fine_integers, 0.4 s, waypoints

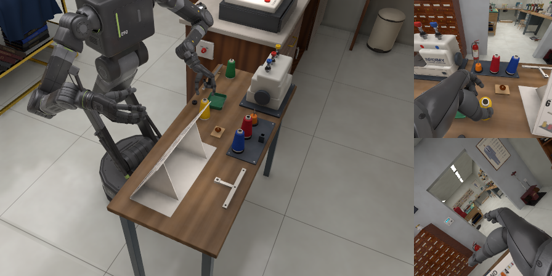R 501 -353 487, 46 88 -7, 89 -46 6, 96, tips 15 -12 123, 21 106 124, 4 106 125, -13 107 122, -28 104 102. L 370 151 149, 36 -46 -81, -79 -62 0, 36, tips 15 -12 124, 15 -82 126, 6 -44 74, -10 -40 66, -21 -39 60. Base. Camera 1235 -917 1240, -43 55 -71, 77 64 3
50113,-35267,48694,-16026,-10415,-15511,9600,1494,-1203,12306,2111,10565,12424,395,10633,12532,-1255,10669,12163,-2815,10436,10223,36981,15127,14901,24771,-12036,8015,3588,1490,-1168,12437,1536,-8159,12563,632,-4353,7375,-962,-3995,6593,-2093,-3877,6006,0,0,0

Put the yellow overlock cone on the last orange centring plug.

50127,-35272,48689,-16029,-10415,-15507,9600,1492,-1200,12307,2113,10562,12425,393,10631,12533,-1256,10666,12164,-2815,10434,10224,36924,14992,9291,24875,-12115,7924,3599,1503,-1143,12431,1538,-8178,12564,633,-4354,7385,-967,-4004,6521,-2067,-3868,6007,-8,2,0
